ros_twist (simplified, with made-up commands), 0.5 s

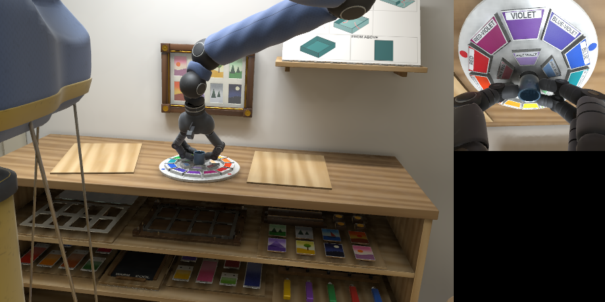R 627 -320 840, 36 -2 -93, 11 99 3, 29, tips 0 -28 158, 15 25 160, -15 23 160. Base. Camera -689 -570 1263, 95 12 -29, 13 -99 3

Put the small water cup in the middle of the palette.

twist: {linear: {x: 0.000, y: -0.002, z: -0.016}, angular: {x: 0.00, y: 0.00, z: 0.00}}
gripper: {position: 0.027}
thumb: {thumb_x: 0.000, thumb_y: -0.011, thumb_z: 0.004}
index: {index_x: 0.000, index_y: 0.011, index_z: 0.005}
middle: {middle_x: 0.000, middle_y: 0.008, middle_z: 0.003}
cmd_vel: {linear: {x: 0.000, y: 0.000}, angular: {z: 0.000}}
